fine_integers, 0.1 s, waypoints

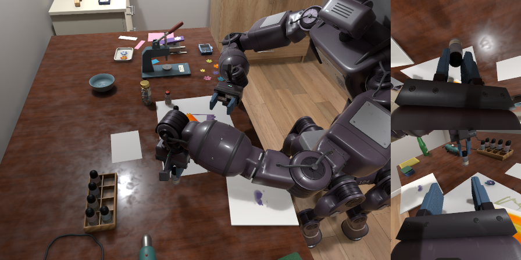R 664 38 155, 57 82 -6, 82 -57 -1, 53. L 851 252 107, 1 -1 -100, 85 -52 1, 23. Camera 896 817 803, -13 -71 -69, -99 16 2
66428,3776,15470,-17013,-8803,-15834,5304,85057,25201,10706,27307,15365,57,2333

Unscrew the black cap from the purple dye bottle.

66428,3800,15439,-17029,-8758,-15768,5304,83206,23223,17247,27258,15441,61,1553
